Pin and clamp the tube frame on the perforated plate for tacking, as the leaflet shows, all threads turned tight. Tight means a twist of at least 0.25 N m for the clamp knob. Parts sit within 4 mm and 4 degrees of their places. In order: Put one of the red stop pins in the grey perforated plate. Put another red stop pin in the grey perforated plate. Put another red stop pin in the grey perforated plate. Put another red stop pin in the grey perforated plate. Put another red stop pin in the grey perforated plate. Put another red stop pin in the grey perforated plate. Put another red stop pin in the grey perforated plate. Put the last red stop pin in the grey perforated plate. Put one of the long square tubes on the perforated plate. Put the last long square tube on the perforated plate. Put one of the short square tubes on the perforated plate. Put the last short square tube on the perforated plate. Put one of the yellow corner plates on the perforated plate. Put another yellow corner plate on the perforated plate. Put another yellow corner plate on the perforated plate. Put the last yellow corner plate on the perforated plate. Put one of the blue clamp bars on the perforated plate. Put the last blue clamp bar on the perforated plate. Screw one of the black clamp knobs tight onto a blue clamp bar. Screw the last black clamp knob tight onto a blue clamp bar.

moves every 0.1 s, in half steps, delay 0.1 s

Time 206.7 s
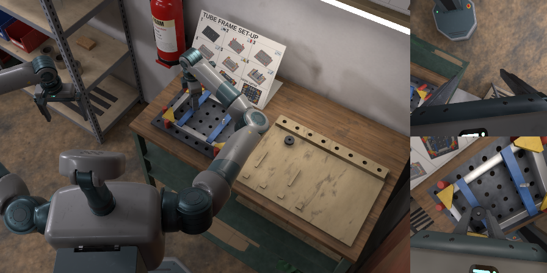C555 R483850541500600500504500400040e537806479 L367815498500600500400500498128e294748455

R500500496500542500500
hold
hold
hold
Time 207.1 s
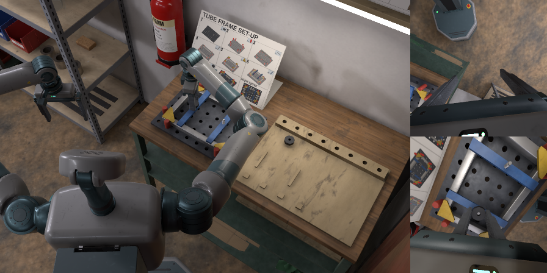C555 R483850541500600500477500403040e536807479 L367815498500600500400500498128e294748455

R500498498500500500500
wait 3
R500498498500500500511
hold
hold
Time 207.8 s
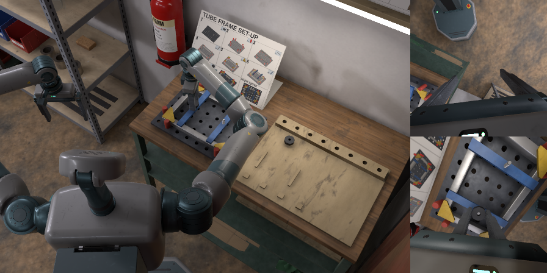C555 R483850541500600500476500403051e536807479 L367815498500600500400500498128e294748455

R500498498500468500500e510470503
R500498498500420500500e526422505
R502498498500382500500e532400503
R502498496500364500500
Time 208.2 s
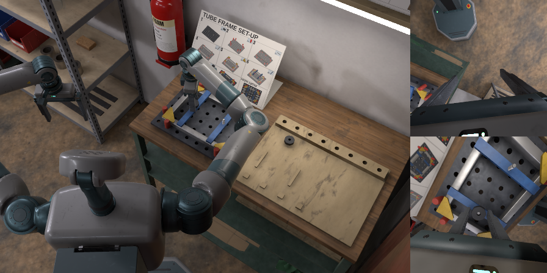C555 R483850542501600500502500400051e539798480 L367815499500600500400500498128e294748455

R502498496500360502500
R500498496500358502500
R500498498500358502500
R500498498500358500500
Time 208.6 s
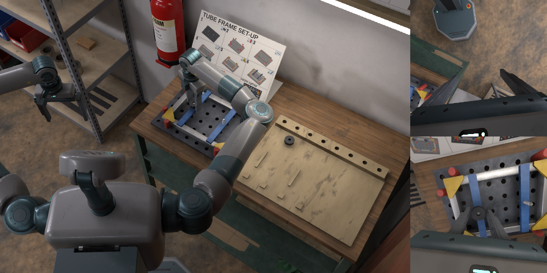C555 R483850541500600500575500434051e541792480 L367815498500600500400500498128e294748455

R500498498500360500500
R500496498500360500500
R500498496500360500500
R500498496500358500500
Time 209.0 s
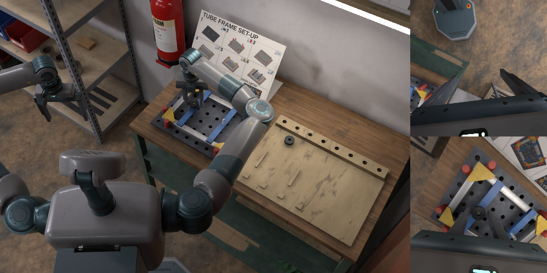C555 R483850541500600500599500510051e541791480 L367815498500600500400500498128e294748455

R500498498500358500500
R500498498500358502500
R500498498500360500500
R502498498500360500500
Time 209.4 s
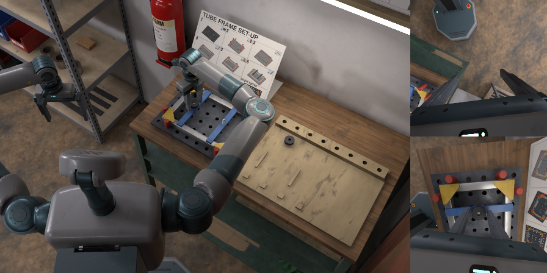C555 R483850541500600500559500581051e542790480 L367815498500600500400500498128e294748455

R500498498500360500500
R500498498500358500500
R500498498500358500500e496490504
R500498498500358500500
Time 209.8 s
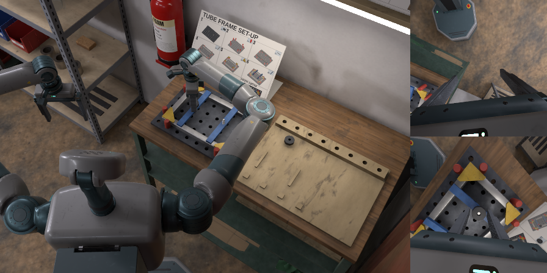C555 R483851541500600500480500598051e542789480 L367815498500600500400500498128e294748455

R500498498500360500500
R500498496500360500500
R500498498500360500500
R500498498500358500500
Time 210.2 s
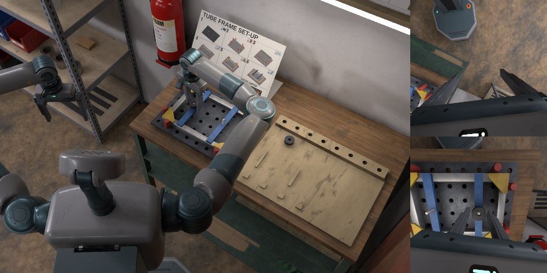C555 R483850541500600500415500552051e542787480 L367815498500600500400500498128e294748455

R500498498500358500500
R500498498500384498500
R500498498500428498500
hold
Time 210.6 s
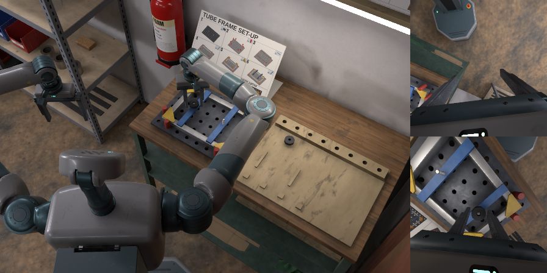C555 R483850541500600500402500478051e542787480 L367815498500600500400500498128e294748455

hold
hold
hold
R502498496500500500460
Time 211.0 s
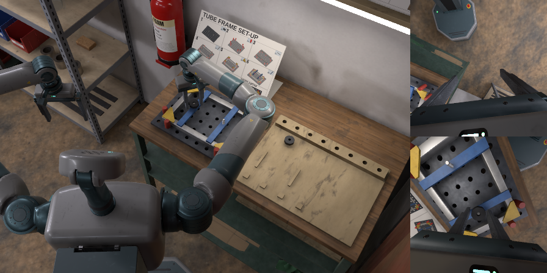C555 R483851541500600500404500471051e542787480 L367815498500600500400500498128e294748455

R500498496500500500460
R500498496500500500460
hold
R500498498500508500500
R500498498500546500500
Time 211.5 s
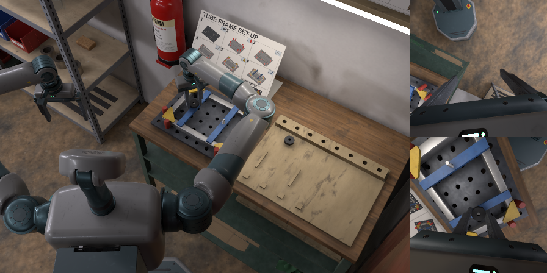C555 R483850541500600500404500471040e542787480 L367815499500600500400500498128e294748455

R500498498500590500500
R500498498500624500500
R500498498500636500500
R502498496502640500500
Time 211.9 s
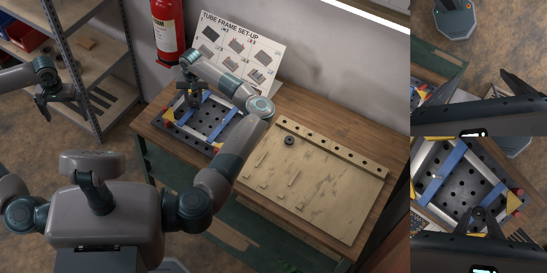C555 R483851541501600500402501522040e542787480 L367815498500600500400500498128e294748455

R502498496502642500500e498500502
R502498496502642500500
R502498496500642502500
R502498496500642502500
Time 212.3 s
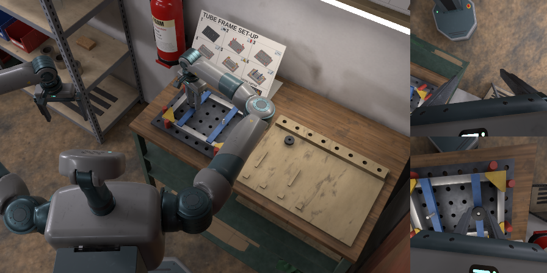C555 R483851541501600500450500587040e542788480 L367815499500600500400500498128e294748455

R502498496500642500500
R502498496500642500500
R502498496502640500500
R502498496500640500500
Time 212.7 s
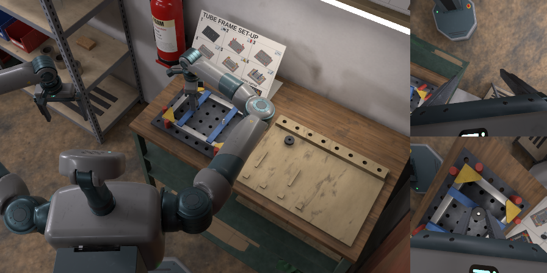C555 R483851542500600500531500595040e542789480 L367815499500600500400500498128e294748455

R502498496500642500500
R502498496500642500500
R502498496500642500500
R502498496500642498500
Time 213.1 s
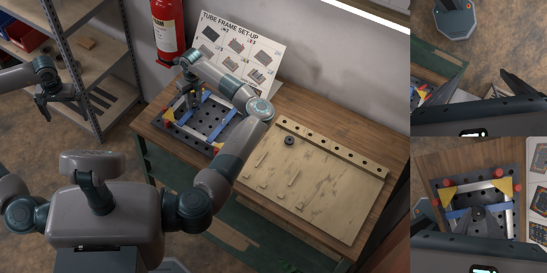C555 R483851542500600500591500542040e542791480 L367815499500600500400500498128e294748455

R502498496500642498500
R502498496500640498500
R502498496500640498500
R500498496500640498500
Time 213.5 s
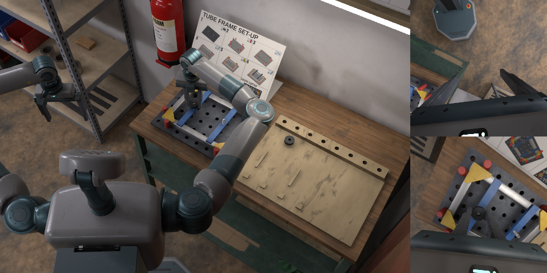C555 R483851542500600500592500461040e542792480 L367815498500600500400500498128e294748455

R500498496500642500500
R500498496500642500500
R500498496500642500500e494504503
R500498496500638500500
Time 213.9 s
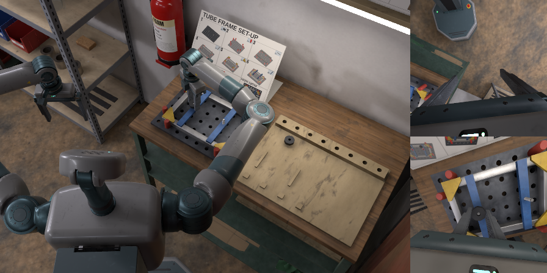C555 R483851542500600500533501406040e541794479 L367815498500600500400500498128e294748455

R500498496498604500500
R500498496498560500500
hold
hold
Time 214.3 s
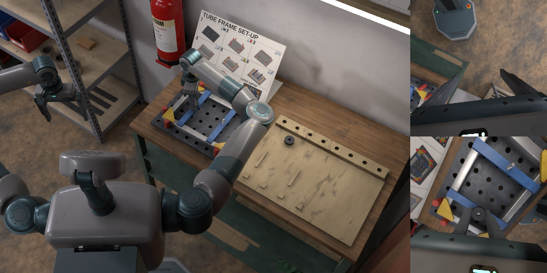C555 R483851541500600500478500402040e541794479 L367815498500600500400500498128e294748455

hold
hold
R500498496500500500511
hold
hold
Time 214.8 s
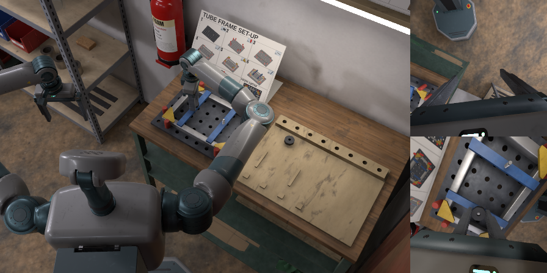C555 R483851541500600500477500403051e541794479 L367815498500600500400500498128e294748455

hold
R500498498500482500500
R500498498500440500500e498482504
R500498498500398500500e500472504
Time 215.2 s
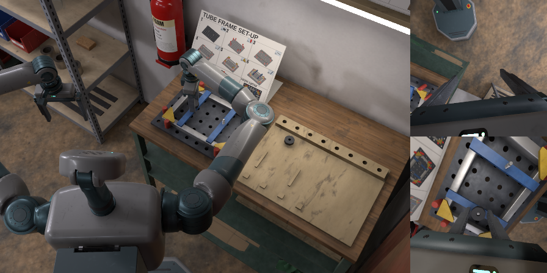C555 R483851541500600500488500401051e541794479 L367815498500600500400500498128e294748455

R500496498500370500500
R502498498500362500500
R500496498500360500500
R500498498500360500500
